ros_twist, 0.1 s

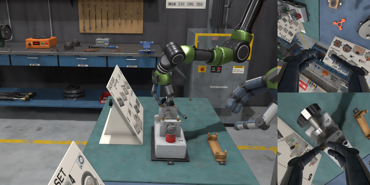R 543 -14 164, -8 5 -100, -81 57 10, 16, tips 0 -16 145, 12 17 147, -12 17 146. L 408 573 358, 62 -33 -72, -1 91 -42, 36, tips 0 27 145, 12 -26 146, -12 -26 146. Base. Camera 602 1116 585, 4 -95 -32, -100 -5 1

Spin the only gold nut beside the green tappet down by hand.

right_twist: {linear: {x: -0.022, y: 0.075, z: -0.002}, angular: {x: -0.05, y: -0.04, z: 1.80}}
right_gripper: {position: 0.018}
right_thumb: {thumb_x: 0.000, thumb_y: 0.000, thumb_z: 0.000}
right_index: {index_x: 0.000, index_y: 0.000, index_z: 0.000}
right_middle: {middle_x: 0.000, middle_y: 0.000, middle_z: 0.000}
left_twist: {linear: {x: 0.005, y: 0.000, z: -0.002}, angular: {x: 0.00, y: 0.00, z: 0.00}}
left_gripper: {position: 0.036}
left_thumb: {thumb_x: 0.000, thumb_y: 0.000, thumb_z: 0.000}
left_index: {index_x: 0.000, index_y: 0.000, index_z: 0.000}
left_middle: {middle_x: 0.000, middle_y: 0.000, middle_z: 0.000}
cmd_vel: {linear: {x: 0.000, y: 0.000}, angular: {z: 0.00}}
